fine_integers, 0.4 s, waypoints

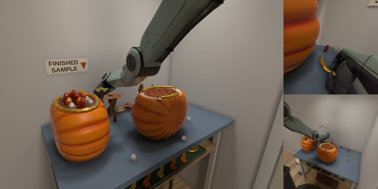R 724 -4 6, -9 20 -97, 71 70 8, 4, tips 22 38 128, 25 70 130, 8 53 79, -14 50 70. Base. Camera -7 336 414, 64 -70 -31, -73 -68 2
72449,-440,560,-11380,-27438,-2309,424,2231,3800,12787,2456,6964,13000,838,5304,7887,-1368,5026,6966,0,0,0

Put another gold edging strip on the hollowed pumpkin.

70914,-3330,6349,-11510,-27418,-2423,0,2339,4320,12678,2554,6396,12890,838,5404,7687,-1368,5126,6864,1,0,-1
